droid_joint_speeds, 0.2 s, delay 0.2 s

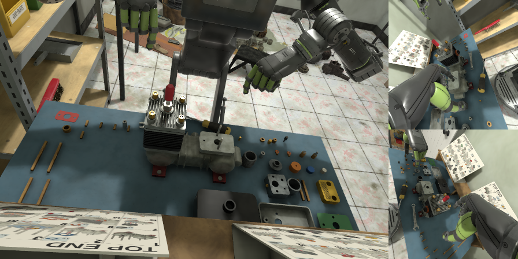R joints 48 60 -13 133 88 -98 17, 356 -231 357, -1 -3 -100, 76 65 -3, 48, tips 15 4 124, 15 89 125, 6 43 74, -10 41 66, -22 39 60. L joints 44 47 -39 134 77 -82 -2, 336 103 241, 0 0 -100, -31 95 0, 46, tips 15 -5 124, 15 -89 125, 7 -43 74, -10 -40 66, -21 -39 60. Torso joints 454. Base. Camera 892 -154 662, -66 13 -74, -1 98 18

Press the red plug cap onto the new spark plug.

done
